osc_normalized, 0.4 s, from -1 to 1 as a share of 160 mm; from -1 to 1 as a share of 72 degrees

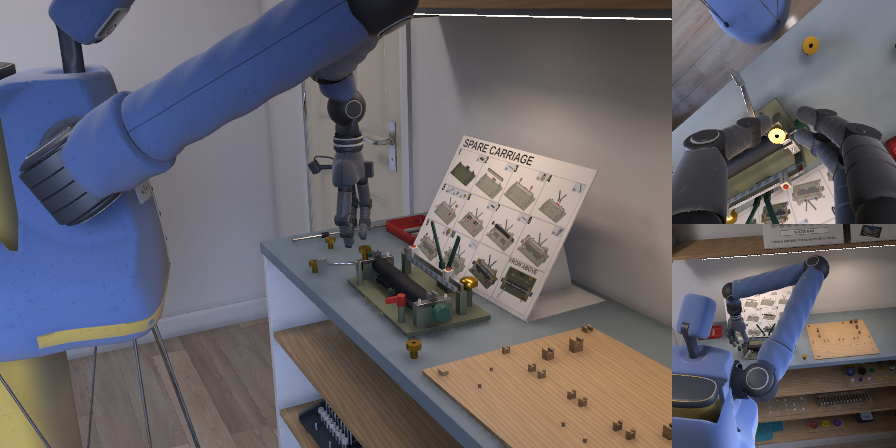R 562 3 110, 1 1 -100, 44 90 1, 28, tips 0 -26 177, 15 24 178, -15 25 178. Base. Camera 323 -1454 597, 13 94 -30, 99 -15 -5

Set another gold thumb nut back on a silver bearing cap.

[-0.147, 0.160, -0.005, 0.000, 0.000, 0.599, 0.63, 0.000, 0.000, 0.000, 0.000, 0.000, 0.000, 0.000, 0.000, 0.000, 0.000, 0.000, 0.000]
